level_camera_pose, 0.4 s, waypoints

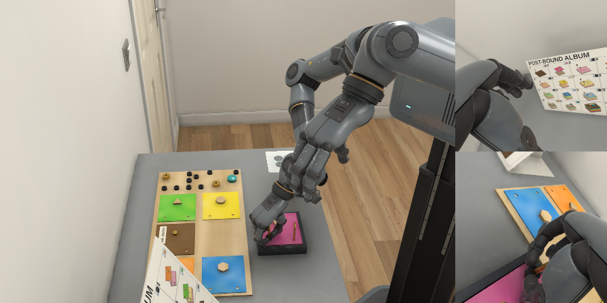R 86 969 947, 1 100 -1, -85 1 -52, 5, tips 17 30 108, 25 56 108, 6 45 63, -14 43 57. L 140 490 636, 0 100 0, 79 0 61, 96, tips 17 13 122, 29 -106 123, 6 -107 125, -18 -107 121. Base. Camera 1858, -2 58 82, 100 3 0
R522742487501600499415501448005t500500500i500500500m500500500r500500500 L535623409500600500579500561096t500500500i500500500m500500500r500500500 B500500500

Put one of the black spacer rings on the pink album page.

R521745487501600499415501448000t501507498i499494497
